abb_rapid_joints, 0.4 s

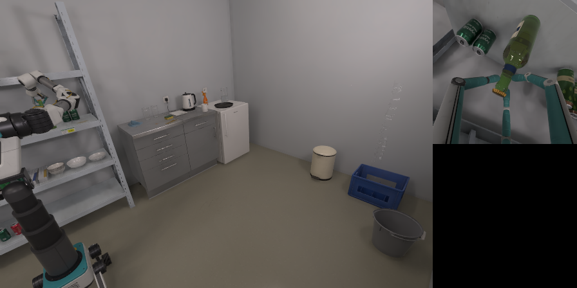R joints 94 32 -59 64 -126 75 116, 859 -200 1305, 77 0 -64, 0 100 0, 29, tips 0 -19 199, 19 13 199, -16 14 199. Torso joints 415. Base. Camera -1302 -324 1518, 72 -55 -41, -64 -76 -10
MoveAbsJ [94.3,31.6,-59.3,63.9,-126.2,75.3,116.3], vmax, fine, tool0;
g_MoveTo 29.4;
Set_thumb [0.0,-18.9,198.8];
Set_index [18.7,13.0,198.7];
Set_middle [-16.4,14.1,199.2];
Set_torso [414.8];
Set_base [0.0,0.0,0.0];

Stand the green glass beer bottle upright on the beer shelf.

MoveAbsJ [94.2,31.8,-59.2,64.0,-126.2,74.9,116.3], vmax, fine, tool0;
g_MoveTo 11.6;
Set_thumb [0.0,-10.2,196.9];
Set_index [11.7,4.3,196.7];
Set_middle [-9.6,4.6,196.4];
Set_base [0.1,-0.1,0.0];
